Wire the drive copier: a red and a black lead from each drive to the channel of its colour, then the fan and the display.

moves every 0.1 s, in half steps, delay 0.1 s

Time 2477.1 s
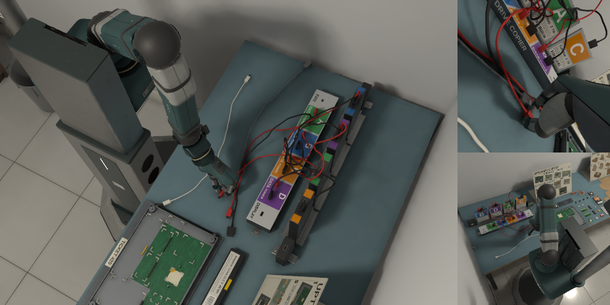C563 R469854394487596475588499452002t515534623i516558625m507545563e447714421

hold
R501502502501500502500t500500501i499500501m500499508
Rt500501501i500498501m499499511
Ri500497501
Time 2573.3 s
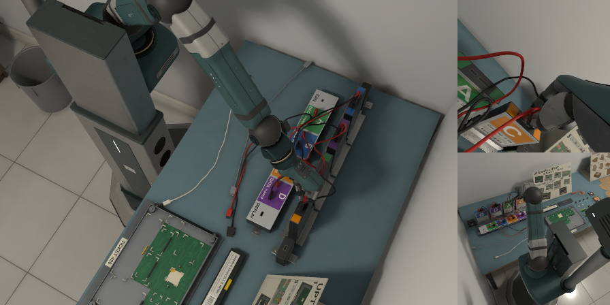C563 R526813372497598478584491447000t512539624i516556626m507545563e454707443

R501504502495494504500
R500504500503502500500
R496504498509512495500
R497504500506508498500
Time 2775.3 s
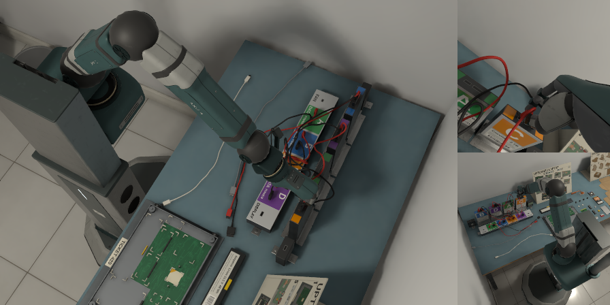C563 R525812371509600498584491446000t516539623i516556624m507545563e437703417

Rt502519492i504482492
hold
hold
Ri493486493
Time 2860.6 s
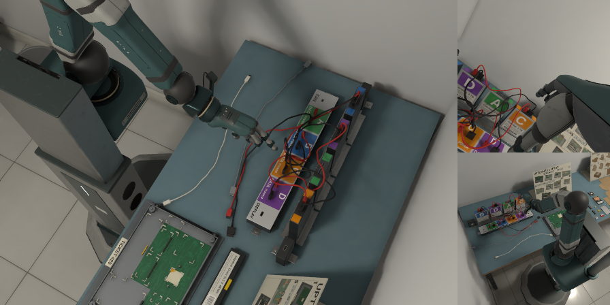C563 R495789401534594489580465451072t515488623i515606624m506544574e403681443

R499500498500500500500
hold
hold
R499502498
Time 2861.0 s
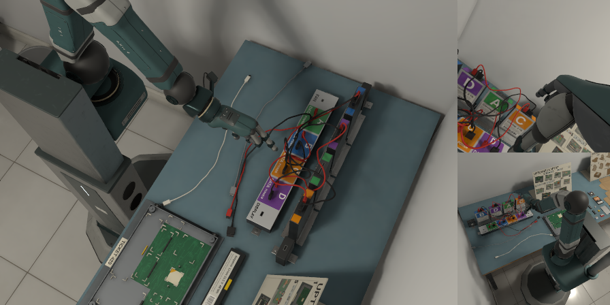C563 R495789400534594489580465451072t515488623i515606624m506544574e403681443

R499500498
hold
hold
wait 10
R490504488498500507500t500512502i500489502
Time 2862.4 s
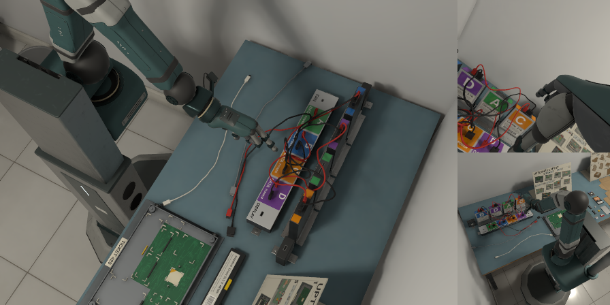C563 R495789400534594488580465451072t515488623i515606624m506544574e403681443

R477510475496502514500
R463514461495502519500t500512501i500488501
R451516452492502525500t500509500i500489493
R439518447492500532500i500489490
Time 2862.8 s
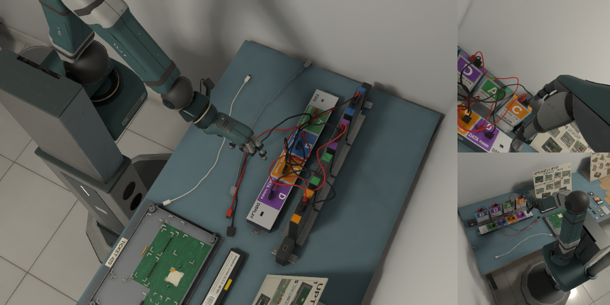C563 R487792393521597485583474451051t515501626i515590625m506544574e401681442

R431518447493496536500i501488483
R441518463493490536500t500500497i501490487
R456516481495484535500t500504494i501490492
R475514497497478531500t501509487i501495498
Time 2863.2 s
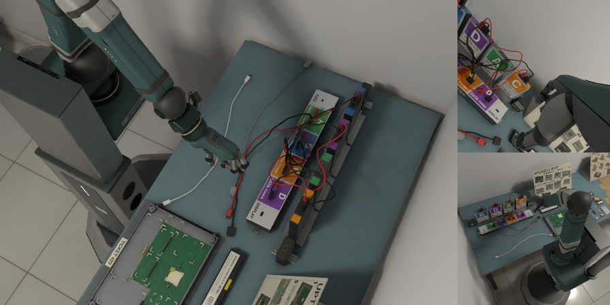C563 R474796385497598481591495458039t515505623i516576608m506544574e400681441

R490514510497474528500t501511484i501495500
R501512520499472527500t500510486
R509510526499470524500t500509493
R511510530499468521500t499501501i500498500
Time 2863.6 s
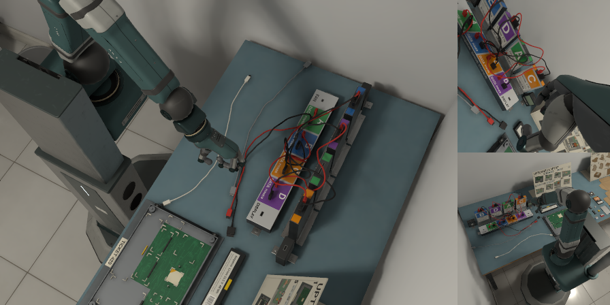C563 R473798389482596477597513478024t516518607i517571608m506544574e402682440

R512510531499468521500t500504499i501493498m500500498
R511508532500468523500t501503499i500499500m499500500
R511506532501468520500t501504498
R510504531501468520500i499504501m500500501
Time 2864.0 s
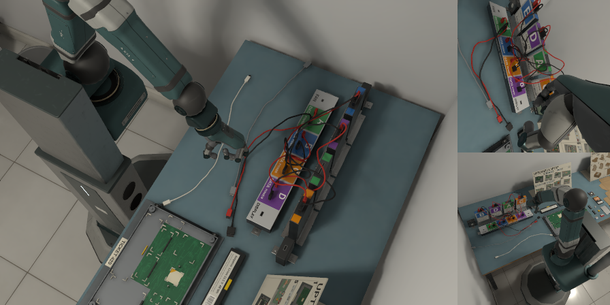C563 R475800395473592471596528501018t517522607i517568607m506544574e406682439

R508504532501468520500
R508504532501468520500
R508504532501466520500
R508502532502466519500
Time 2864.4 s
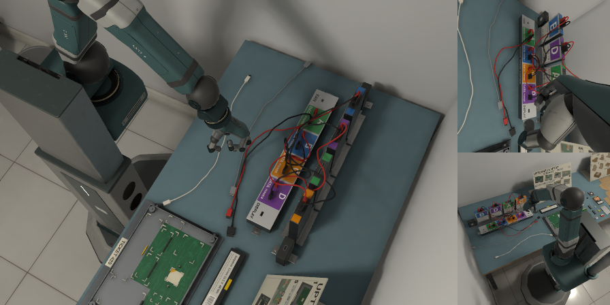C563 R476800401468588464588542524018t517523607i517570608m506544574e410683439

R507500533502468519500
R507500533502468519500
R504500530503468516500
R502498519500480510500
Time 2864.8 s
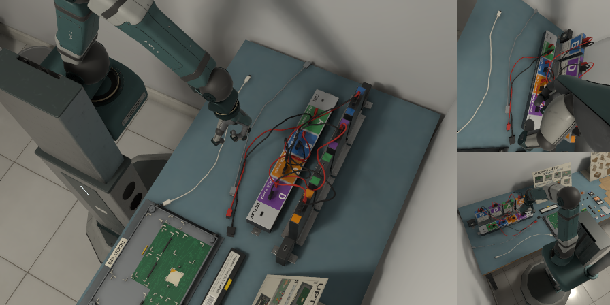C563 R477800407466584457573552545018t517523607i517570608m506544574e413684440

hold
R501500502
hold
R500500500500500500500
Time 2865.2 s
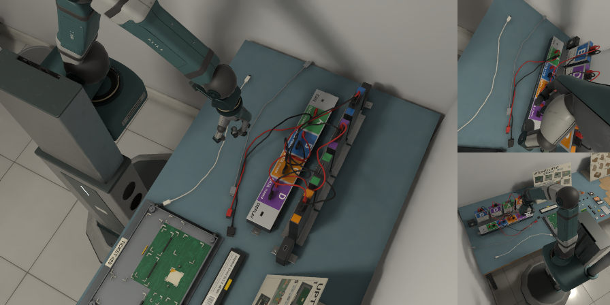C563 R477800408466584457571553547018t517523607i517570608m506544574e414684440

R500500500
B498500500
B492500501
B484500501
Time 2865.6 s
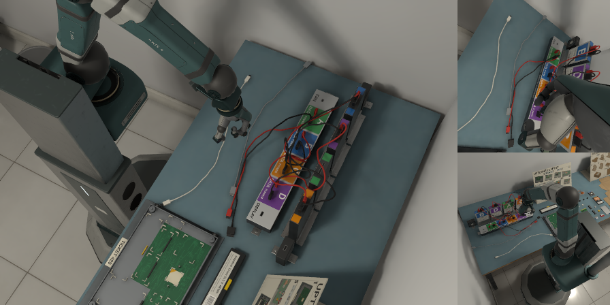C563 R477800407466583456570553547018t517523607i517571608m506544574e413684439

B475500502
B466500503
B458500504
B451500504
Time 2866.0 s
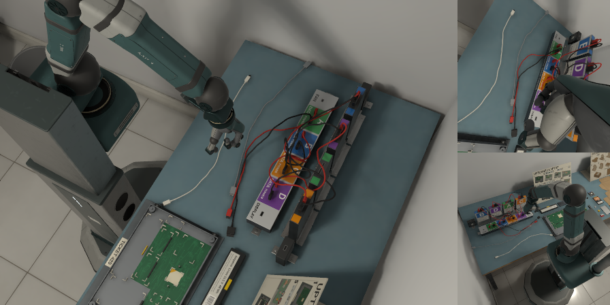C563 R470800396467584456570553548018t517523607i517571608m506544574e406684427

B445500505
B440500506
B436499506
B432499506
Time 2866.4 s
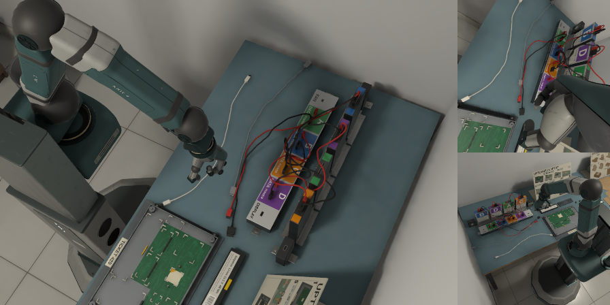C563 R459800376467584456569553549018t517523607i517571608m506544574e394684406

B430500505
B428500504
B428500506
B430499507
